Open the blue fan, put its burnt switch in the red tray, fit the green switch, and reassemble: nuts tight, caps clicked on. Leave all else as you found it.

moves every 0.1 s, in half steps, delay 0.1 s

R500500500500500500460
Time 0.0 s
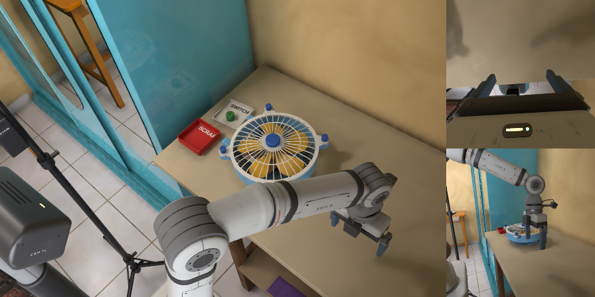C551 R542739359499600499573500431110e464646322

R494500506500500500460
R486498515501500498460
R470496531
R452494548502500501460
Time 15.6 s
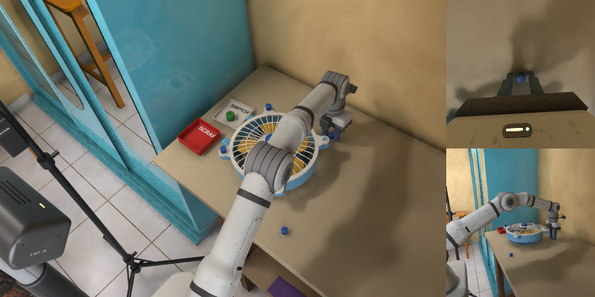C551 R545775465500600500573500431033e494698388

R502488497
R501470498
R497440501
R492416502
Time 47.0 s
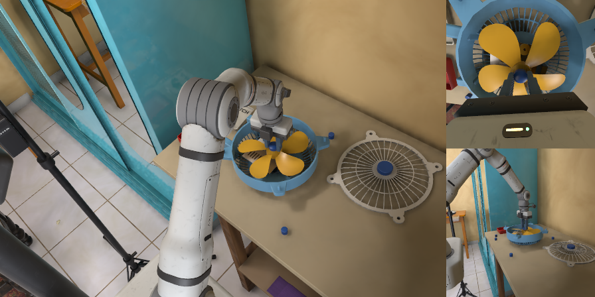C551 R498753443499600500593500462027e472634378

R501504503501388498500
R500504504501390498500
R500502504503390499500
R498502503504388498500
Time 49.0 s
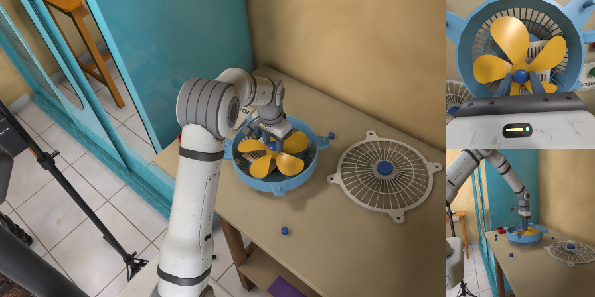C551 R498753444499600500430499571037e472634378

R500500500500592500500
R500500500500604500500
R500500500499612502500
R500500500499614502500
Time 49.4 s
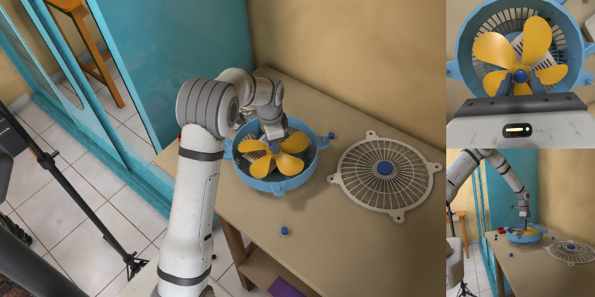C551 R498753444500600500490500600037e471634378

R500500500500614500500
R498500499500612500500
R498498499501612503500
R500500500501612503500
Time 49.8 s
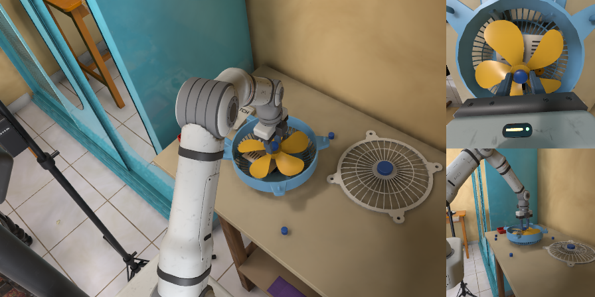C551 R498753444500600500566500575037e471634378

R500500500500614500500
R500500500500614500500
R500498500499612502500
R501500498501612503500
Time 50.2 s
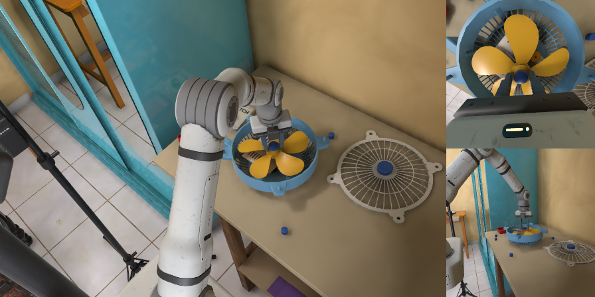C551 R498753444500600500600500502037e471634378

R500500500499614502500
R500500500500614500500
R500500500500612500500
R498500499502612501500
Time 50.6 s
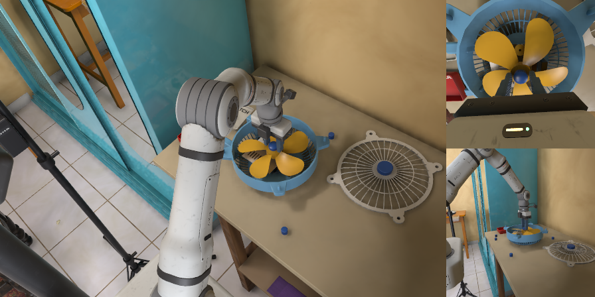C551 R498753444500600500570500428037e471634378

R500498500501614503500
R500498500501614503500
R500500500499612502500
R500500500500612500500
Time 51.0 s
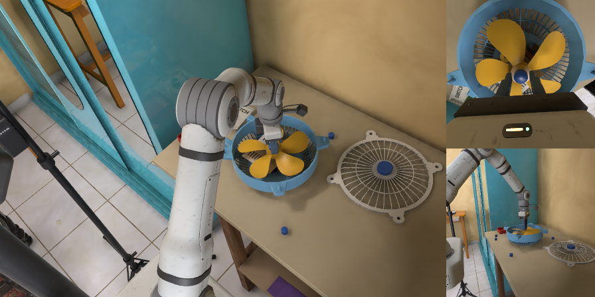C551 R498753444500600500495500400037e472634378

R500500500500612500500
R500500500502614501500
R500500500501614503500
R500498500499610502500
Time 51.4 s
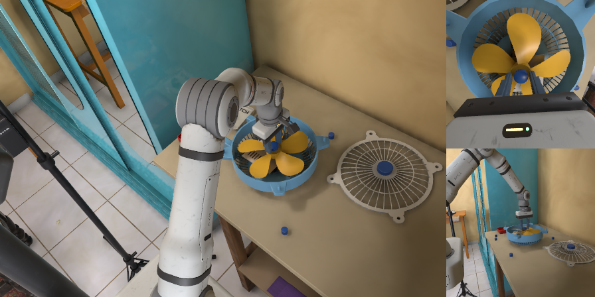C551 R498753444500600501424500436037e471634378

R500498500500598500500
R498500499500582500500
R498500499500548500500
R500500500500518500500
